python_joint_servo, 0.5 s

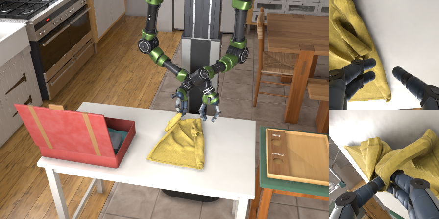R joints -72 -19 85 -88 -84 -46, 356 -42 84, 74 5 -67, -62 41 -67, 0, tips 0 -4 145, 12 3 146, -12 4 148. L joints -30 -10 103 -44 -97 -70, 416 130 122, 21 0 -98, 18 98 4, 26, tips 0 22 146, 12 -21 147, -12 -21 146. Torso joints 767. Base. Camera 1978 277 1232, -80 -20 -56, -24 97 -1
right.servo_j([-1.254, -0.336, 1.477, -1.531, -1.457, -0.805])
right.gripper.move(0.000)
right.move_thumb(0.000, -0.004, 0.145)
right.move_index(0.012, 0.003, 0.146)
right.move_middle(-0.012, 0.004, 0.148)
left.servo_j([-0.527, -0.168, 1.804, -0.762, -1.698, -1.227])
left.gripper.move(0.026)
left.move_thumb(0.000, 0.022, 0.146)
left.move_index(0.012, -0.021, 0.147)
left.move_middle(-0.012, -0.021, 0.146)
torso.move(0.767)
base.move(0.000, 0.000, 0.000)

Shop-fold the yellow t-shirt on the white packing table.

right.servo_j([-1.219, -0.331, 1.353, -1.740, -1.193, -0.928])
right.move_thumb(0.000, 0.026, 0.125)
right.move_index(0.012, -0.020, 0.132)
right.move_middle(-0.012, -0.024, 0.131)
left.servo_j([-0.528, -0.164, 1.801, -0.762, -1.702, -1.220])
left.move_index(0.012, -0.020, 0.147)
left.move_middle(-0.012, -0.020, 0.146)
base.move(0.000, 0.000, -0.001)
